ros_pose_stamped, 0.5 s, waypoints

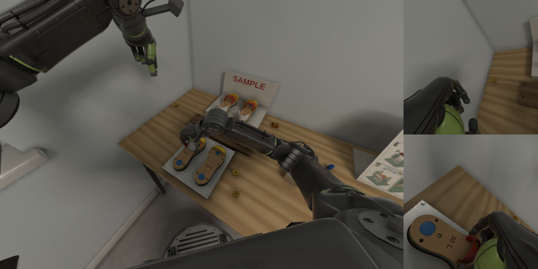R 453 -35 55, 2 -1 -100, 71 70 1, 34, tips 16 12 125, 16 77 125, 6 45 62, -10 43 56, -22 42 51. L 571 47 332, 0 0 -100, -100 0 0, 16, tips 17 -25 106, 17 -69 107, 6 -44 74, -10 -40 66, -21 -39 59. Base. Head -11 49. Camera 99 -16 534, 65 -13 -75, -20 -98 0
right_pose: {position: {x: 0.4535, y: -0.0353, z: 0.0548}, orientation: {x: 0.386, y: 0.922, z: 0.001, w: 0.010}}
right_gripper: {position: 0.0340}
right_thumb: {thumb_x: 0.0161, thumb_y: 0.0120, thumb_z: 0.1246}
right_index: {index_x: 0.0158, index_y: 0.0772, index_z: 0.1253}
right_middle: {middle_x: 0.0061, middle_y: 0.0448, middle_z: 0.0624}
right_ring: {ring_x: -0.0098, ring_y: 0.0429, ring_z: 0.0561}
right_little: {little_x: -0.0216, little_y: 0.0422, little_z: 0.0509}
left_pose: {position: {x: 0.5709, y: 0.0470, z: 0.3316}, orientation: {x: -0.706, y: 0.708, z: 0.002, w: 0.001}}
left_gripper: {position: 0.0159}
left_thumb: {thumb_x: 0.0172, thumb_y: -0.0254, thumb_z: 0.1060}
left_index: {index_x: 0.0170, index_y: -0.0690, index_z: 0.1072}
left_middle: {middle_x: 0.0062, middle_y: -0.0435, middle_z: 0.0744}
left_ring: {ring_x: -0.0098, ring_y: -0.0404, ring_z: 0.0661}
left_little: {little_x: -0.0214, little_y: -0.0388, little_z: 0.0595}
base: {forward: 0.0000, left: 0.0000, turn_left: 0.000}
head: {pan: -0.198, tilt: 0.851}

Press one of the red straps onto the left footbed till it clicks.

right_pose: {position: {x: 0.4536, y: -0.0355, z: 0.0546}, orientation: {x: 0.386, y: 0.922, z: 0.000, w: 0.010}}
right_gripper: {position: 0.0432}
right_thumb: {thumb_x: 0.0149, thumb_y: 0.0076, thumb_z: 0.1247}
right_index: {index_x: 0.0148, index_y: 0.0864, index_z: 0.1253}
right_middle: {middle_x: 0.0061, middle_y: 0.0438, middle_z: 0.0723}
right_ring: {ring_x: -0.0096, ring_y: 0.0407, ring_z: 0.0614}
right_little: {little_x: -0.0218, little_y: 0.0398, little_z: 0.0554}
left_pose: {position: {x: 0.5709, y: 0.0467, z: 0.3314}, orientation: {x: -0.706, y: 0.708, z: 0.002, w: 0.001}}
left_gripper: {position: 0.0160}
left_thumb: {thumb_x: 0.0165, thumb_y: -0.0251, thumb_z: 0.1060}
left_index: {index_x: 0.0166, index_y: -0.0689, index_z: 0.1071}
left_middle: {middle_x: 0.0065, middle_y: -0.0435, middle_z: 0.0748}
left_ring: {ring_x: -0.0098, ring_y: -0.0404, ring_z: 0.0662}
left_little: {little_x: -0.0212, little_y: -0.0388, little_z: 0.0595}
base: {forward: 0.0000, left: 0.0001, turn_left: 0.000}
